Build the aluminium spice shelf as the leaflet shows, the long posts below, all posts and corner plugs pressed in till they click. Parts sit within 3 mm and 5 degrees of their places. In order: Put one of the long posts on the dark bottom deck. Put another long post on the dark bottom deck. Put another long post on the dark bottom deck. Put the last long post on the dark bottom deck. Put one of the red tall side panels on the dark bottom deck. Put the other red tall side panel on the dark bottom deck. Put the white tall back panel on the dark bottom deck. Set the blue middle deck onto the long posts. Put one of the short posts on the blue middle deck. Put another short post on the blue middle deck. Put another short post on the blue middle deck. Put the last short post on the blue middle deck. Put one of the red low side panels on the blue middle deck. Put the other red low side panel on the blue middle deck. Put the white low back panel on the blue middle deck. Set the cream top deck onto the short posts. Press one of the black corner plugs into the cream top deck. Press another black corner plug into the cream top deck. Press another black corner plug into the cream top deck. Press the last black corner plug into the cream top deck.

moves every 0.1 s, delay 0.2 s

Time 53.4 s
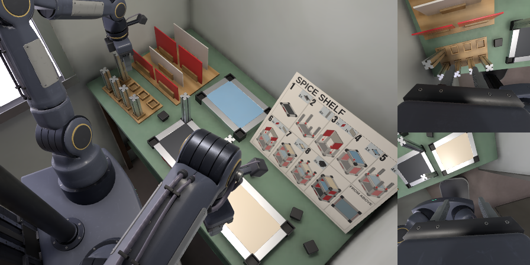C558 R504652296500600500540500408070e463598230 L435697446501600500551499414042e402597389

L478505534500486500500e501510522
L484505524501490500500
L490503514501493500500
L496501506
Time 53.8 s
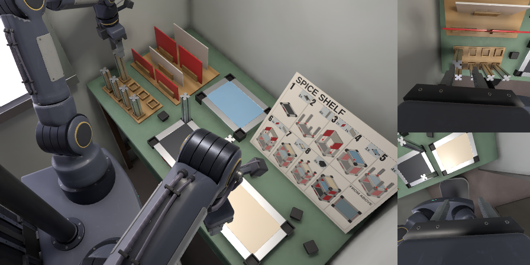C558 R504652296500600500540500408070e463598230 L425699461500600499568500426042e403601398

hold
hold
hold
hold
hold
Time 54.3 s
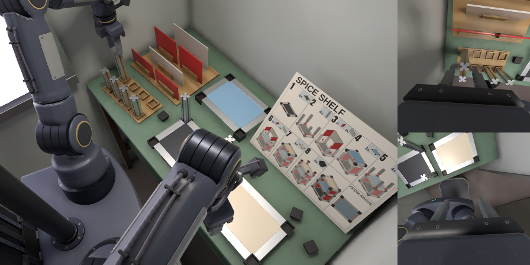C558 R504652296500600500540500408070e463598230 L425699463500600500570500428042e403601399

hold
hold
L500499499
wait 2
L500506499
L501513499
L500522498
L500526499
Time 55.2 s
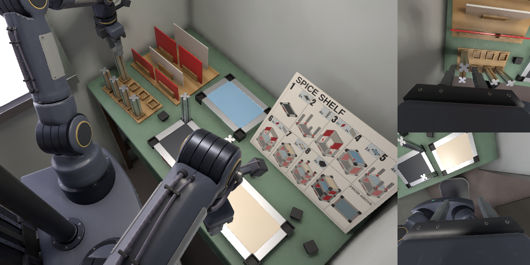C558 R504652296500600500540500408070e463598230 L425702463500600500570500428042e403602400

L500524499
L500516499
L499507499
hold
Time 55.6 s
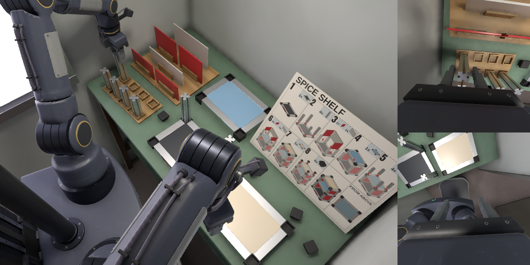C558 R504652296500600500540500408070e463598230 L425712463500600500570500428042e405605405

L499499499
hold
L500499499500499500460
L500499499500499500460
L500499499500500500460
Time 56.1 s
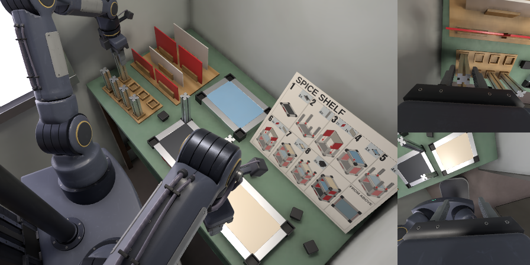C558 R504652296500600500540500408070e463598230 L425712463500600500570500428042e405605405

hold
L499499499500500500463
hold
hold
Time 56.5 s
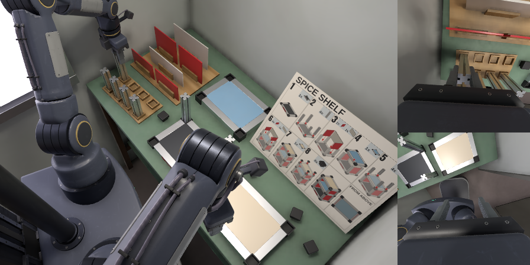C558 R504652296500600500540500408070e463598230 L425712463500600500570500429025e405605405

hold
L500498499
L500493499
L500486499
L502476494
L505466489
